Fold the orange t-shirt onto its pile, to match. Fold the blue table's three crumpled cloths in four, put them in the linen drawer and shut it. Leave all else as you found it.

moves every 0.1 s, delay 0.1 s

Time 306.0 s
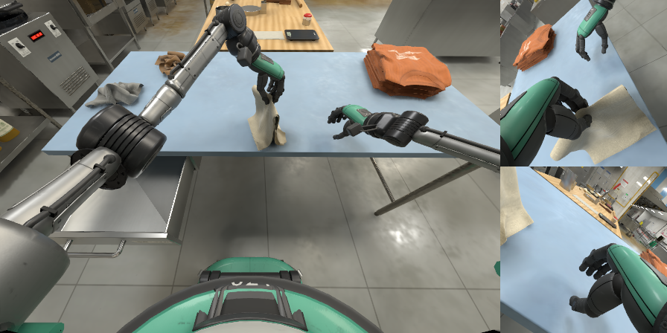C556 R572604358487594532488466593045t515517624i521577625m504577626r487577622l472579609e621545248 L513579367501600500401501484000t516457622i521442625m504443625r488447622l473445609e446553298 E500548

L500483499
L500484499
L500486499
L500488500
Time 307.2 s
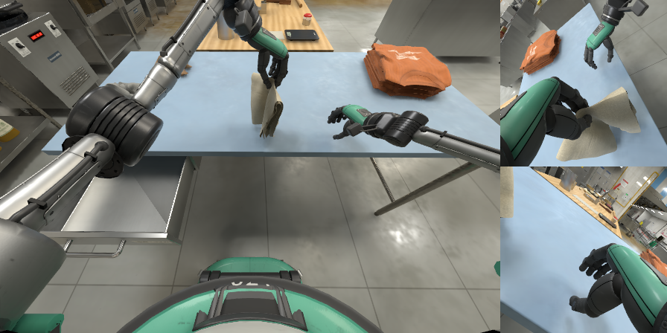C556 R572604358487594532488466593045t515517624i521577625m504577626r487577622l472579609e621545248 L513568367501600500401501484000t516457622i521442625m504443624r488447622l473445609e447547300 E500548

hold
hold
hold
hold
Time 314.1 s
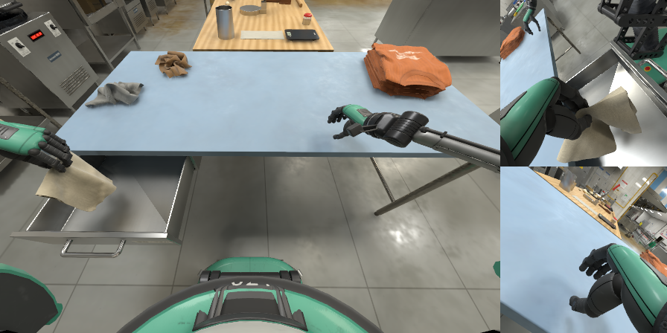C556 R572603358487594533488466593045t515517624i521577625m504577626r487577622l472579609e621545248 L368594312501600500400501500000t516457622i521442625m504443624r488447622l473445609e371547239 E500548

L492517499
L493515499
L494513499
L495511499
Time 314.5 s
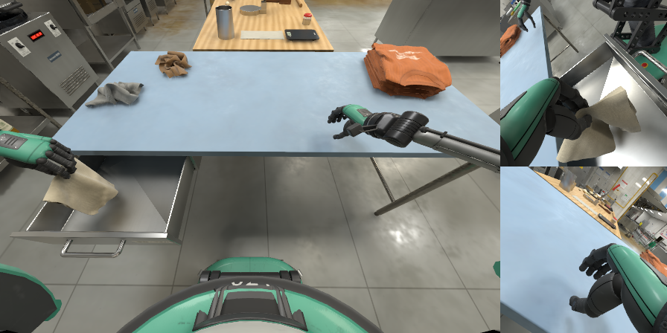C556 R572603358487594533488466593045t515517624i521577625m504577626r487577622l472579609e621545248 L365602312500600500400500501000t516457622i521442625m504443624r488447622l473445609e373551241 E500548

L496508500
L498504500
hold
hold
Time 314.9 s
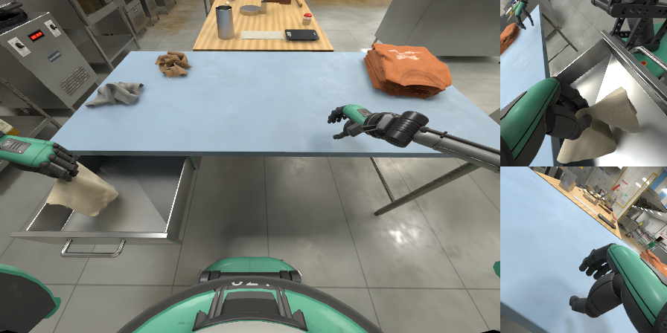C556 R572603358487594533488466593045t515517624i521577625m504577626r487577622l472579609e621545248 L364604312500600500400500501000t516457622i521442625m504443624r488447622l473445609e373552241 E500548

hold
hold
hold
L500500500
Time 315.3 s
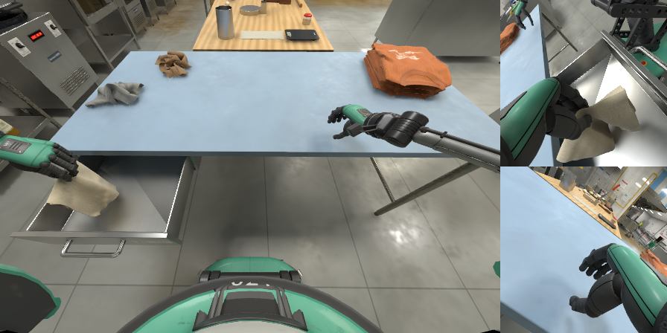C556 R572603358487594533488466593045t515517624i521577625m504577626r487577622l472579609e621545248 L364604312500600500400500501000t516457622i521442625m504443624r488447622l473445609e373552241 E500548

hold
hold
hold
hold
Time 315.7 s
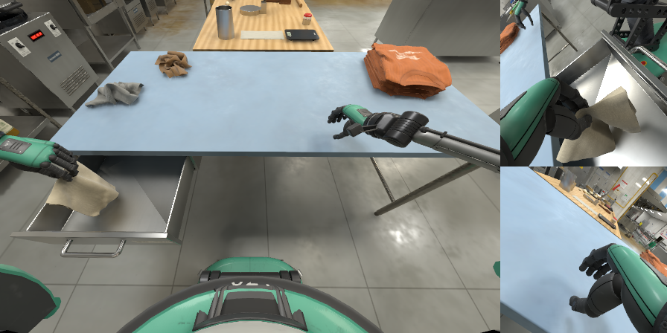C556 R572603358487594533488466593045t515517624i521577625m504577626r487577622l472579609e621545248 L364604312500600500400500501000t516457622i521442625m504443624r488447622l473445609e373552241 E500548

hold
hold
hold
hold
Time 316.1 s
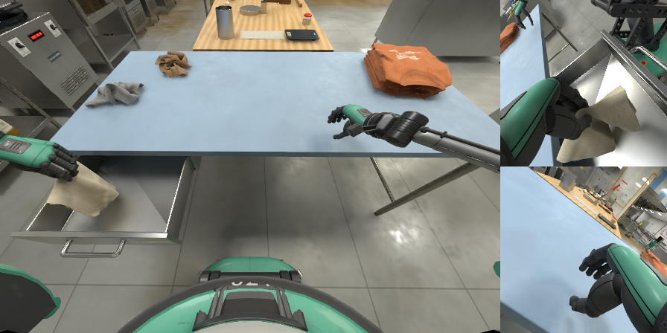C556 R572603358487594533488466593045t515517624i521577625m504577626r487577622l472579609e621545248 L364604312500600500400500501000t516457622i521442625m504443624r488447622l473445609e373552241 E500548

hold
hold
hold
hold
hold
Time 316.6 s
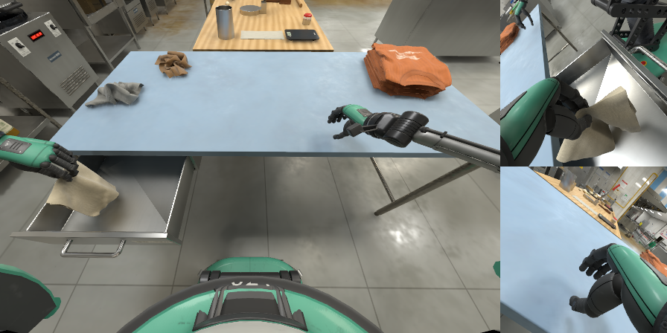C556 R572603358487594533488466593045t515517624i521577625m504577626r487577622l472579609e621545248 L364604312500600500400500501000t516457622i521442625m504443624r488447622l473445609e373552241 E500548

hold
L501502499
L502504499
L503507499500501501500
L504508500
L506510499500500502500
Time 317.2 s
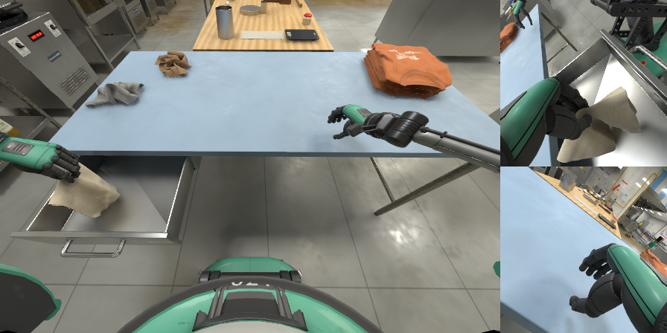C556 R572603358487594533488466593045t515517624i521577625m504577626r487577622l472579609e621545248 L365606311499600500400499502000t516457622i521442625m504443624r488447622l473445609e373553241 E500548

L507511499
L508512499500500502500
L509512499500500502500
L511512499501500502500
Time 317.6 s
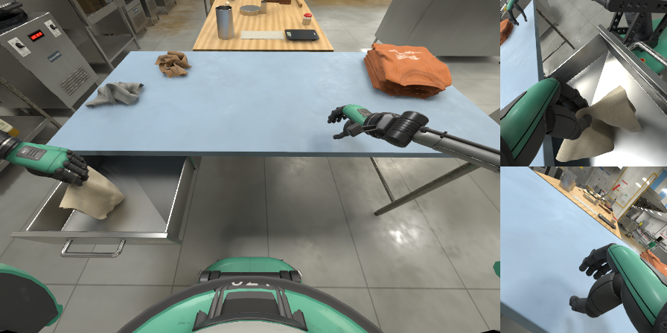C556 R572603358487594533488466593045t515517624i521577625m504577626r487577622l472579609e621545248 L367611311497600500400497501000t516457622i521442625m504443624r488447622l473445609e373554239 E500548

L513511499501500502500
L515510499500500503500e498497494
L516508499500500504500
L519507499500500504500
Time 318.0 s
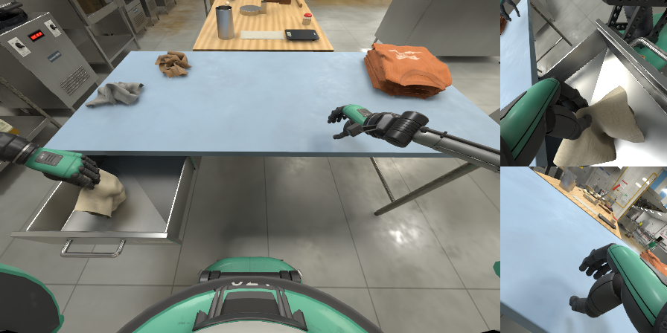C556 R572603358487594533488466593045t515517624i521577625m504577626r487577622l472579609e621545248 L372616311493600500400493501000t516457622i521442625m504443624r488447622l473445609e373554237 E500548

L521506500500500505500
L522506500500500505500
L523507499501500505500
L522509499501500505500
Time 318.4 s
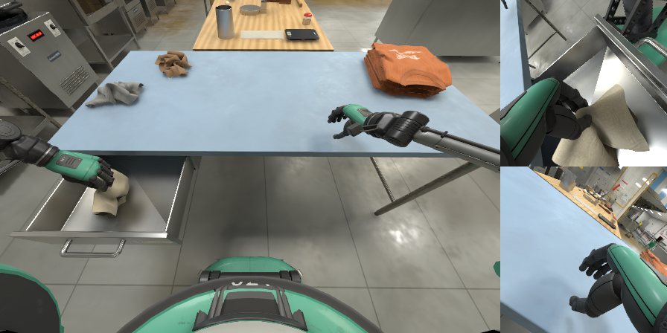C556 R572603358487594533488466593045t515517624i521577625m504577626r487577622l472579609e621545248 L381619311484599500401484501000t516457622i521442625m504443624r488447622l473445609e372552234 E500548

L521510500500500505500
L521511500500500505500
L520513500500500505500
L519514500500500505500
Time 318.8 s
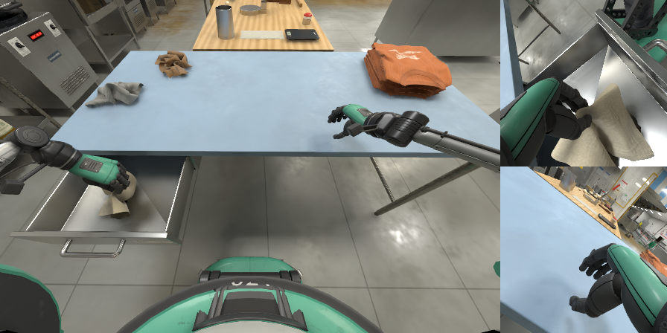C556 R572603358487594533488466593045t515517624i521577625m504577626r487577622l472579609e621545248 L390624310476597500403476501000t516458622i521442625m504443624r488447622l473445609e373554234 E500548

L518515500501500505500
L516515500501500505500
L514516500500500505500
L513516500500500505500
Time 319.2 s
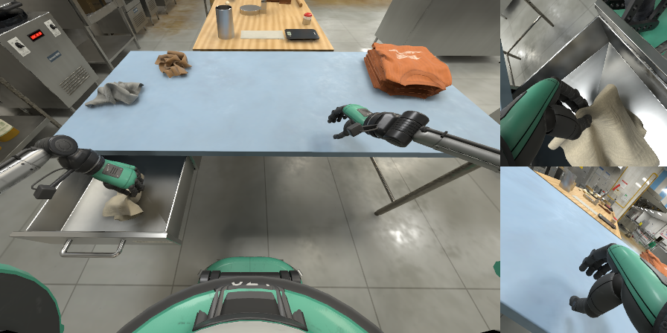C556 R572603358487594533488466593045t515517624i521577625m504577626r487577622l472579609e621545248 L397630311469595500405469501000t516458622i521443625m504443624r488447622l473445609e375559235 E500548

L513517500500500504500
L511516500500500504500
L510515500500500504500
L509514499501500504500
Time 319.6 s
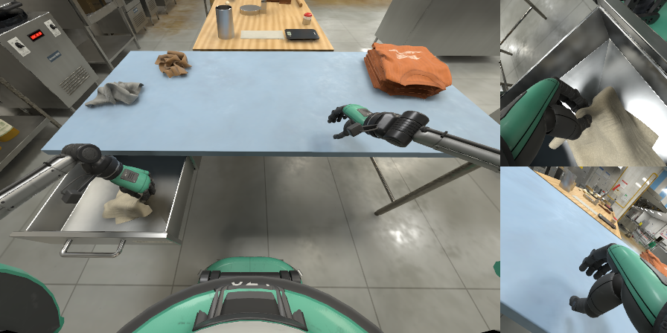C556 R572603358487594533488466593045t515517624i521577625m504577626r487577622l472579609e621544248 L402637310463593500407463501000t516458622i521443625m504443624r488447622l473445609e377564237 E500548

L509514499501500504500
L508513499500500504500
L506511500500500504500
L505510500500500503500
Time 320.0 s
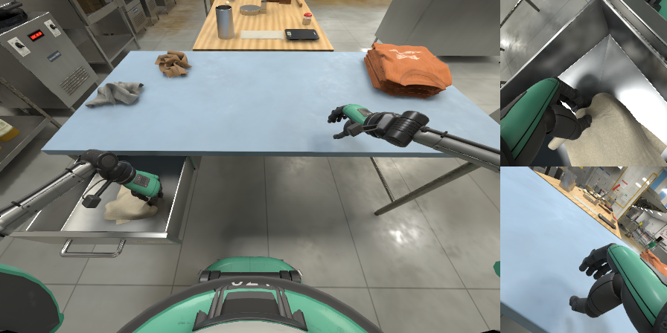C556 R572603358487594533488466593045t515517624i521577625m504577626r487577622l472579609e621545248 L405643310457590500410457501000t516458622i521443625m504443624r488447622l473445609e380568238 E500548

L504509500500500503500
L503507500
L502505500500500501500
Lm500503499
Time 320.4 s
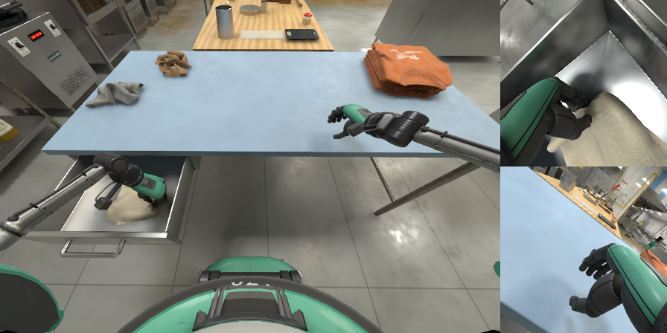C556 R572603358487594533488466593045t515517624i521577625m504577626r487577622l472579609e621544248 L406646310454589500411454501000t516458622i521442625m504443624r488447622l473445609e381571238 E500548

hold
L500500500
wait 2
L500500501500500501500
L500500503
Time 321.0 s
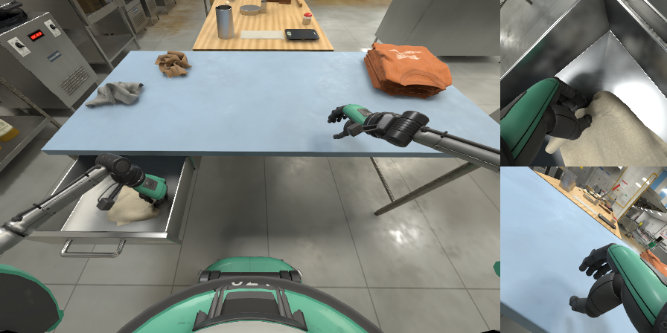C556 R572603358487594533488466593045t515517624i521577625m504577626r487577622l472579609e621545248 L407647310453589500411453501000t516457622i521442625m504444624r488447622l473445609e381571239 E500548

L500500504500500501500
L500500505
L501500506501500501500
L501500507
